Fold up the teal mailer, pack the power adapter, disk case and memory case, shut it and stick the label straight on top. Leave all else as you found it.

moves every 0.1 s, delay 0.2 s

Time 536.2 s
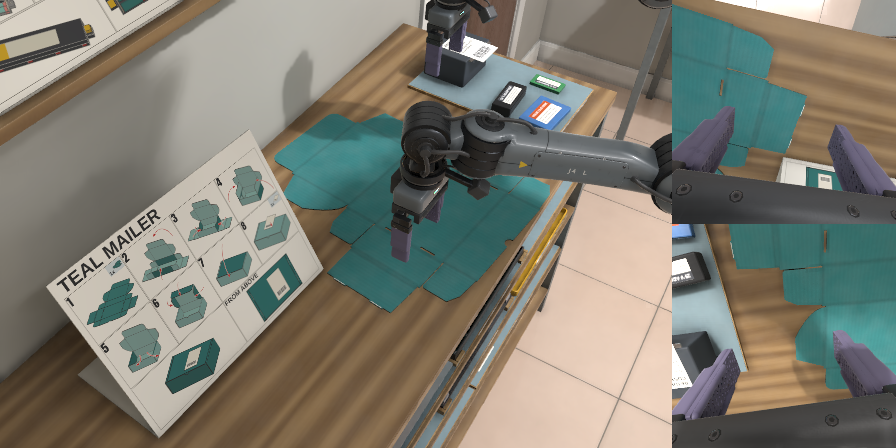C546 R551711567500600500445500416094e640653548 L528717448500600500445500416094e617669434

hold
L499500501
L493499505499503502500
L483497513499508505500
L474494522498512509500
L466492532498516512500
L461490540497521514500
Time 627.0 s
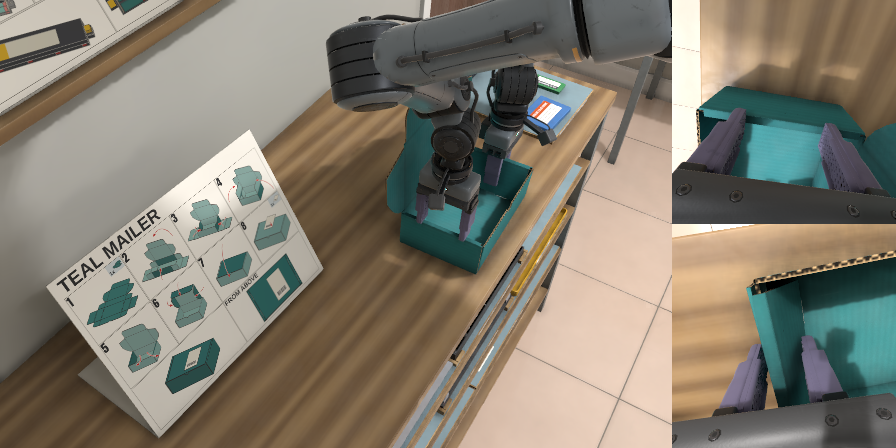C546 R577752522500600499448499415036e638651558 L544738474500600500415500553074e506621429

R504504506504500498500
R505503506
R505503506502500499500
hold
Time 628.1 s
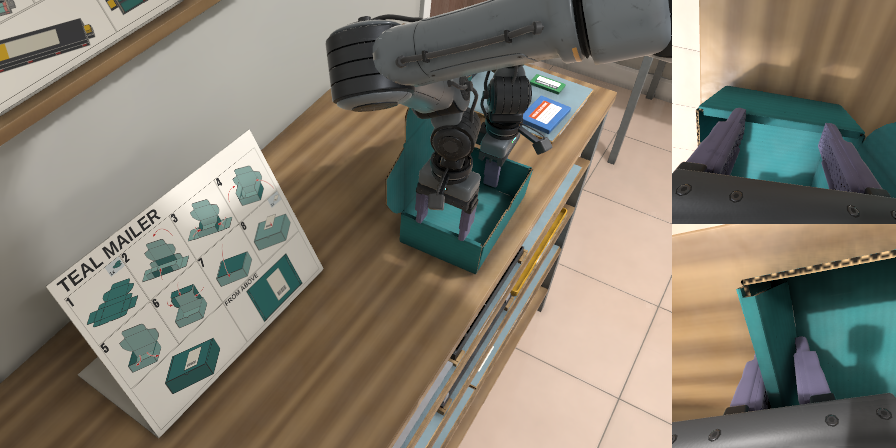C546 R577752524503600504448505415014e636652556 L544738475500600500415500553074e506621429

R502504499499500500500
R502503499496499502500e505496507
R503503501501499500500
R504504503506499496500
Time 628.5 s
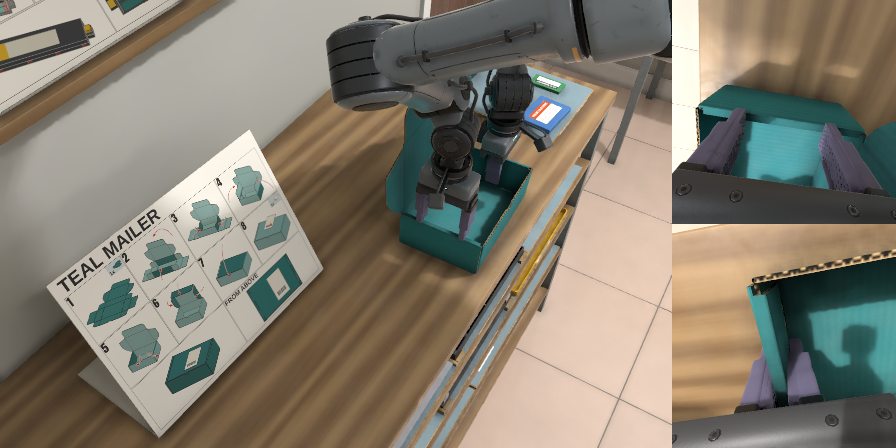C546 R577752523500600501448501415013e638651558 L544738475500600500415500553074e506621429

R505504504509500494500
R505504504511500493500
hold
hold
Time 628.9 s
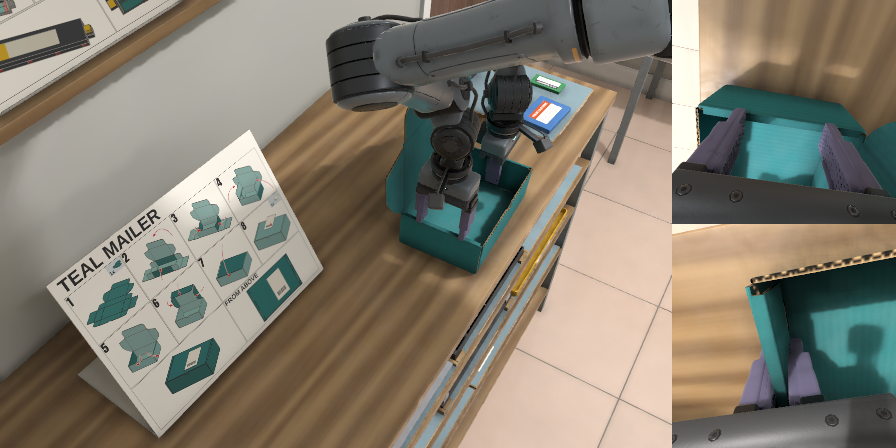C546 R577752524505600507448509415015e634653556 L544738475500600500415500553074e506621429

hold
R504504502505499497530
hold
hold
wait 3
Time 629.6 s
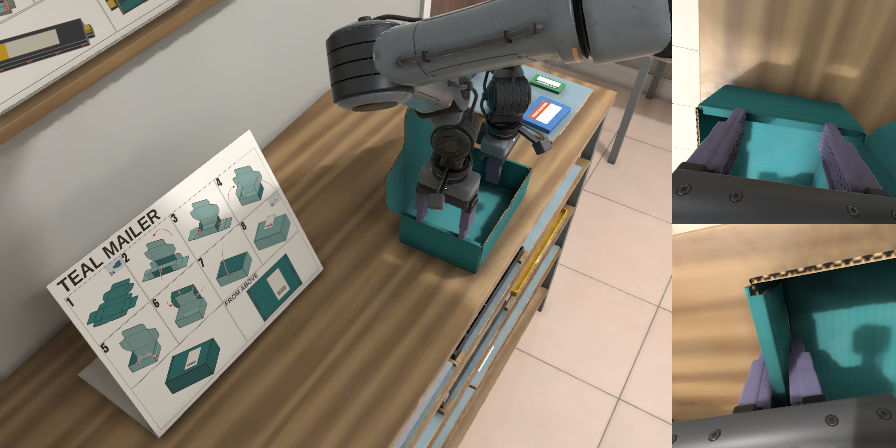C546 R578753524505600508448510415021e634653555 L544738475500600500415500553074e506621429

hold
hold
R500498501503496498540
R499494504506490497540
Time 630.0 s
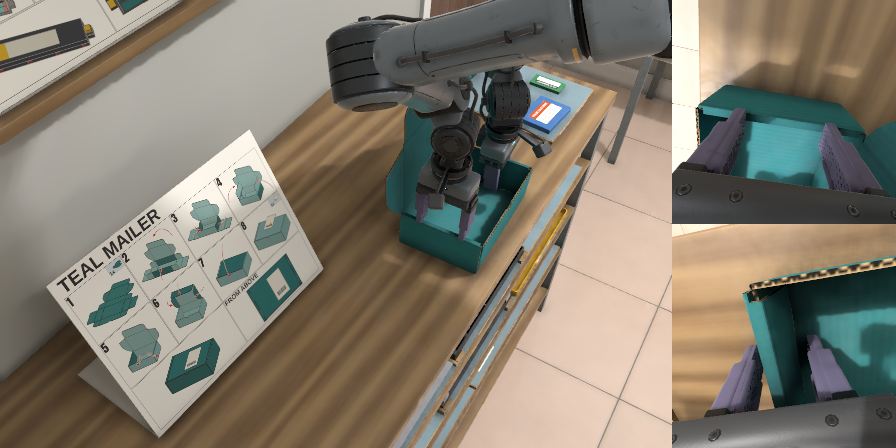C546 R578753524507599512449514415045e633653554 L544738475500600500415500553074e506621429

R497491505507485496534
R498490505507484496500
R497490505508484496500
R497490505508484496500
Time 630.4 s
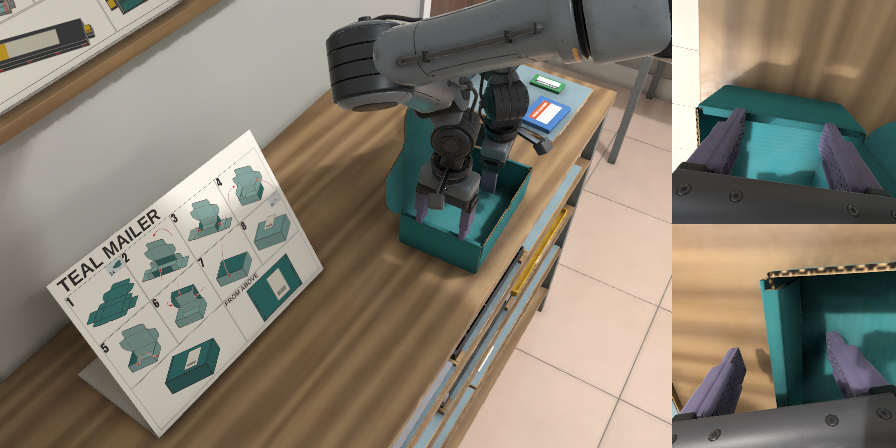C546 R577750526509597521465523409085e628653553 L544738475500600500415500553074e506621429

R497491504508484496500e484498496
R497492502508483496500
R498493500508483496500
R499493497507483497500
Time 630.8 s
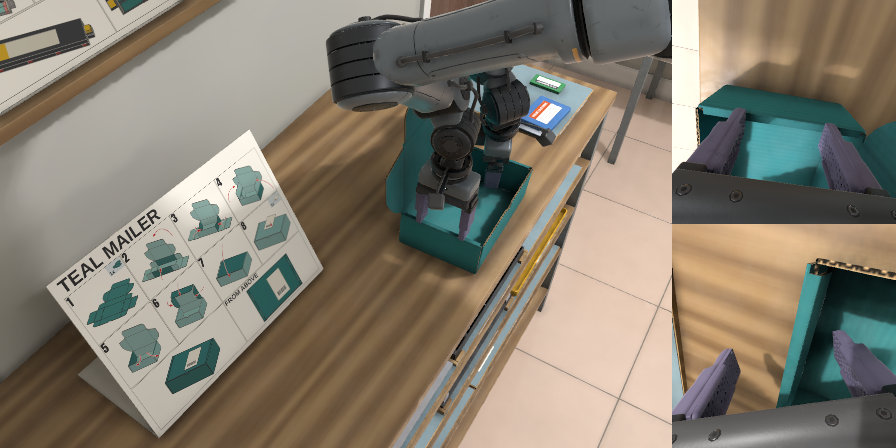C546 R576746528507593535490536407093e621653551 L544738475500600500415500553074e506621429

R499494495507483498500e502507489
R499495494507483498500e515514485
R500496493507484497500e517513487
R500495494507483498500e510506494
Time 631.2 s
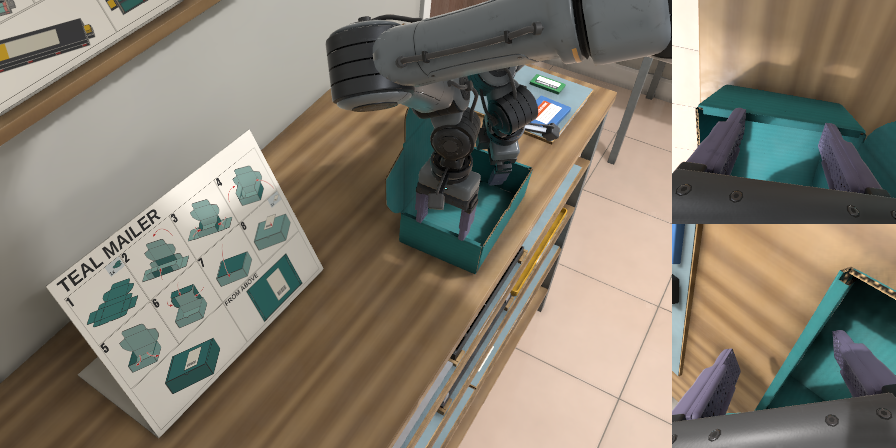C546 R575743527500589546515545412093e622656546 L544738475500600500415500553074e506621429

R498495494506483498500e503500502
R498497495505483498500e499496508
R497499494503482497500e494491513
R497500494502482496500e489489515
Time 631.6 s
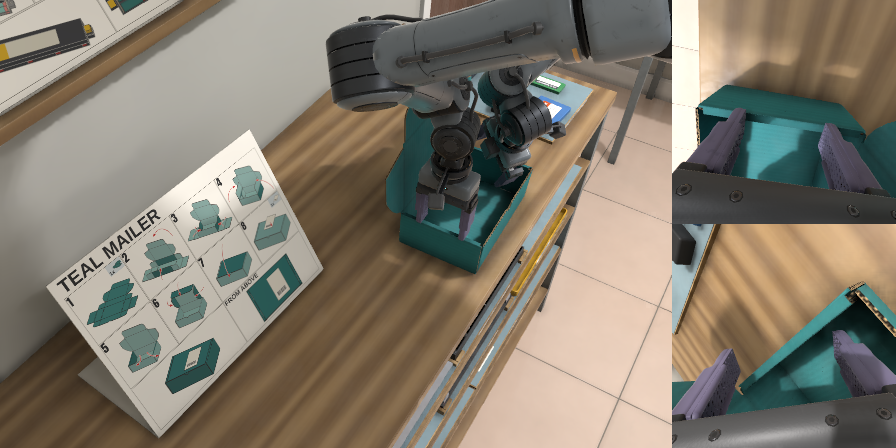C546 R574741524491584553539552424093e625656546 L544738475500600500415500553074e506621429

R497500494501482496500e482485514
R497500495501482496500e476483513
R499501498500486497500e480485511
R503503503
